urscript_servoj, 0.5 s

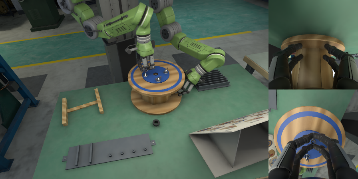R joints -31 -54 89 78 120 148 -28, 323 -48 210, 0 1 -100, -100 1 0, 0, tips 19 -4 145, 18 5 146, -18 6 145, -18 -7 146. L joints 12 -3 22 68 160 145 -86, 386 116 44, -27 -64 -72, 92 -39 -1, 60, tips 18 38 146, 18 -38 146, -18 -38 147, -18 38 147. Torso joints 805. Base. Camera 887 -326 660, -68 25 -68, 42 90 -9
servoj([-0.5469, -0.9433, 1.5510, 1.3653, 2.0952, 2.5871, -0.4951]) # right
rq_move(255) # right
set_thumb([0.019, -0.004, 0.145]) # right
set_index([0.018, 0.005, 0.146]) # right
set_middle([-0.018, 0.006, 0.145]) # right
set_ring([-0.018, -0.007, 0.146]) # right
servoj([0.2064, -0.0577, 0.3894, 1.1912, 2.7944, 2.5238, -1.4927]) # left
rq_move(133) # left
set_thumb([0.018, 0.038, 0.146]) # left
set_index([0.018, -0.038, 0.146]) # left
set_middle([-0.018, -0.038, 0.147]) # left
set_ring([-0.018, 0.038, 0.147]) # left
set_torso([0.805])
set_base([0.000, 0.000, 0.0000])

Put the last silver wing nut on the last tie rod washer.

servoj([-0.5262, -0.9408, 1.5114, 1.3869, 2.1169, 2.5559, -0.4927]) # right
set_thumb([0.019, 0.026, 0.123]) # right
set_index([0.018, -0.039, 0.109]) # right
set_middle([-0.018, -0.037, 0.110]) # right
set_ring([-0.018, 0.037, 0.109]) # right
servoj([0.2067, -0.0532, 0.3780, 1.1833, 2.8042, 2.5066, -1.4875]) # left
rq_move(136) # left
set_thumb([0.019, 0.039, 0.147]) # left
set_index([0.018, -0.037, 0.147]) # left
